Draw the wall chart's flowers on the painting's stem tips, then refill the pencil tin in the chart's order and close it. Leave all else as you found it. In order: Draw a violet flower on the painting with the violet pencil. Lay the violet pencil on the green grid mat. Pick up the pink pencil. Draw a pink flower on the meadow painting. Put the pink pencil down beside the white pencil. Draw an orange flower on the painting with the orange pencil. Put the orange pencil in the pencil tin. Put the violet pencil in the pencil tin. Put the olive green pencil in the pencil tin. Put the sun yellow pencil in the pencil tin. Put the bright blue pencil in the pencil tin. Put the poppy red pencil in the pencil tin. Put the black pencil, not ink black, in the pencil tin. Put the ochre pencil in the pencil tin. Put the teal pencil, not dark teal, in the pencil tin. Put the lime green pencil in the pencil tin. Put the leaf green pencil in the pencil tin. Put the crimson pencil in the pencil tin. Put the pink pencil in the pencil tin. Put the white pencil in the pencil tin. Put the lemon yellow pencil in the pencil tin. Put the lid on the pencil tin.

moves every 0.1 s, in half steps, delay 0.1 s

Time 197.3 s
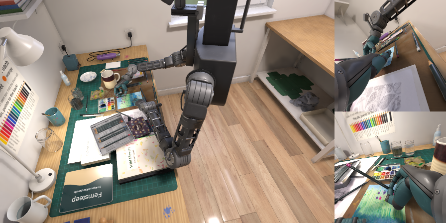C548 R407721486508571430401500488000t518537606i519553608m507545563r490543556e516685544 L446732465485596522555527421021t555396575i524366607m505354609r485365607e505697353

R502490500
R502492500
Rt501516490i503485489
hold
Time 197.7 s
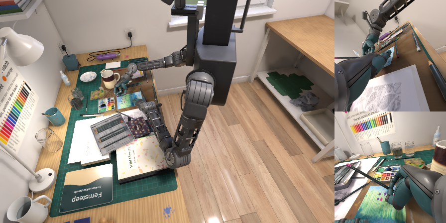C548 R407719486509571430401500488000t518537605i519553608m507545563r490543556e516685544 L446732465485596522555527421021t555396575i524366607m505354609r485365607e505697353

hold
R514504500
R522508501e517500516
R520512501
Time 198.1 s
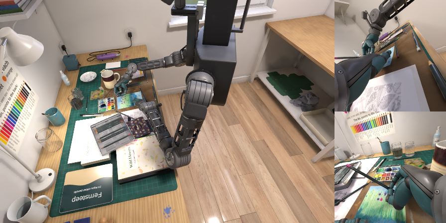C548 R409720486508571430401500488000t518537605i519553608m507545563r490543556e517685546 L446732465485596522555527421021t555396575i524366607m505354609r485365607e505697353

R508510501
hold
R502504500
R502504500
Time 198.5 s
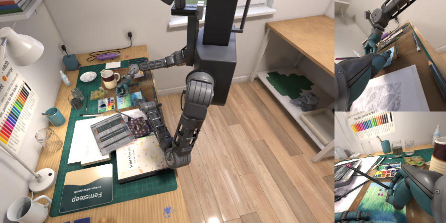C548 R410721486508571430401500488000t518537605i519553608m507545563r490543556e518685546 L446732465485596522555527421021t555396575i524366607m505354609r485365607e505697353

hold
hold
hold
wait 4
R502504500
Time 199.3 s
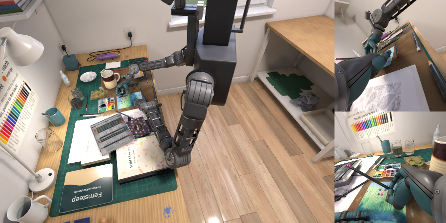C548 R410722486509571430401500488000t518537605i519553608m507545563r490543556e518685546 L446732465485596522555527421021t555396575i524366607m505354609r485365607e505697353

hold
hold
hold
hold
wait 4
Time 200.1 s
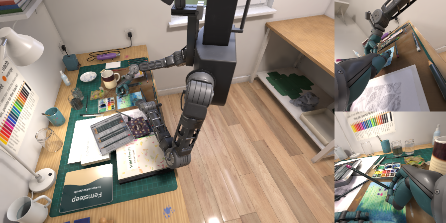C548 R410722486509571430401500488000t518537605i519553608m507545563r490543556e518685546 L446732465485596522555527421021t555396575i524366607m505354609r485365607e505697353

R502500498
R501500496
R503502493
R505502495
R506502499
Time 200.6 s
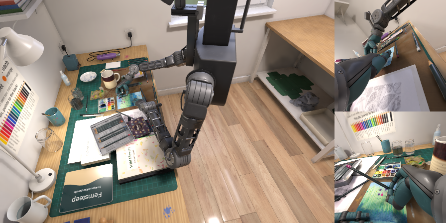C548 R410722485508571430401500488000t518537605i519553608m507545563r490543556e518685546 L446732465485596522555527421021t555396575i524366607m505354609r485365607e505697353

hold
R503502504
R500502502
R498502500
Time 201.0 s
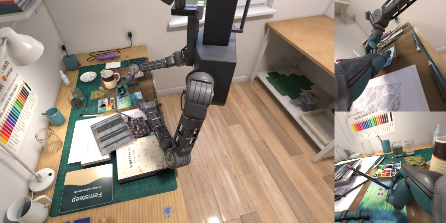C548 R410722486508571430401500488000t518537605i519553608m507545563r490543556e518685546 L446732465485596522555527421021t555396575i524366607m505354609r485365607e505697353

R499500496
R503500493
R505502495
R506502499
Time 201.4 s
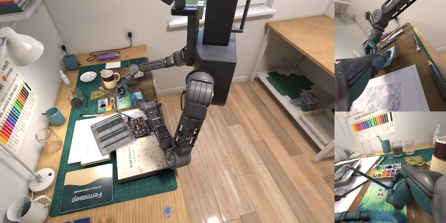C548 R410722485509571430401500488000t518537605i519553608m507545563r490543556e518685546 L446732465485596522555527421021t555396575i524366607m505354609r485365607e505697353

R507502503
R503502504
R500502502
R498500498
